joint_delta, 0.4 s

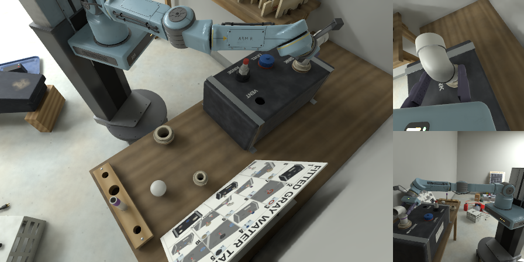R joints 19 89 104 30 136 -67 -30, 880 46 257, 52 64 -57, 77 -64 -3, 54. Torso joints 525. Camera 732 -649 729, -20 47 -86, 93 37 -1

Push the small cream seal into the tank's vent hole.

R620470456681467543624491
